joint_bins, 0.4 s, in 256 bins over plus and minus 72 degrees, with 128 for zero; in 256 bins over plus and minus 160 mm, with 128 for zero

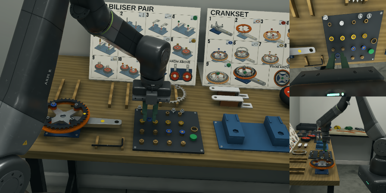R joints 40 41 88 0 51 -33, 397 -367 70, 0 0 -100, -11 -99 0, 17. Torso joints 478. Base. Camera -441 -231 737, 81 -11 -57, -10 -99 5

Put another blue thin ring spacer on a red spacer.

112 114 144 128 126 144 28 128 128 128 128
